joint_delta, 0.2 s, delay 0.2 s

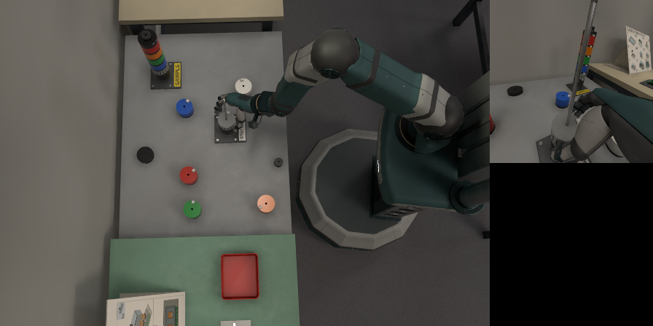R joints 8 52 121 -40 45, 592 -43 96, 35 38 -86, 74 -68 0, 69, tips 15 4 124, 21 88 126, 4 88 125. Torso joints 709. Base. Camera 482 402 1478, 3 -22 -98, -99 -11 0

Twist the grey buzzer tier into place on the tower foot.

R497491524485500499t500501500i500501500m500501500 B500500500
